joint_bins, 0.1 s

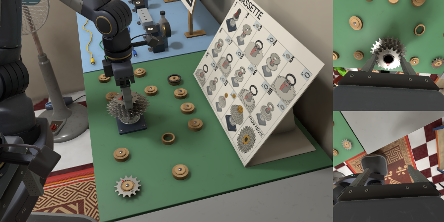R joints -2 0 2 89 -20 92 4, 373 -297 246, 0 0 -100, 0 -100 0, 110. L joints -13 16 -1 106 -21 65 42, 410 188 97, -1 0 -100, 34 -94 0, 69. Torso joints 408. Base. Camera 634 -540 665, -12 76 -64, 99 10 -7

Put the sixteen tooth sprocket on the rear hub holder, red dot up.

128 128 128 128 128 128 128 255 128 128 128 128 128 127 128 137 128 128 128 128
